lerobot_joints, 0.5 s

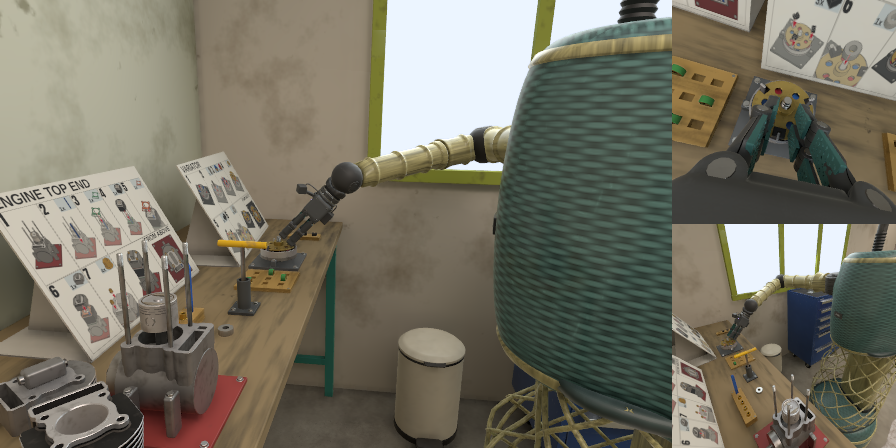R joints 84 69 83 120 50 47 49, 761 -299 84, 65 21 -73, 30 -95 0, 24. Torso joints 600. Base. Camera 164 753 422, 39 -89 -24, -92 -40 2
{"j1.pos": 84.1, "j2.pos": 68.9, "j3.pos": 83.1, "j4.pos": 119.7, "j5.pos": 50.5, "j6.pos": 47.1, "j7.pos": 49.2, "grip.pos": 21, "t1.pos": 599.6, "forward.pos": 0.0, "left.pos": 0.0, "turn_left.pos": 0.0}

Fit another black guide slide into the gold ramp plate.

{"j1.pos": 85.9, "j2.pos": 69.1, "j3.pos": 83.7, "j4.pos": 119.8, "j5.pos": 51.0, "j6.pos": 52.2, "j7.pos": 53.4, "grip.pos": 21, "t1.pos": 599.5, "forward.pos": 0.1, "left.pos": 0.0, "turn_left.pos": 0.0}
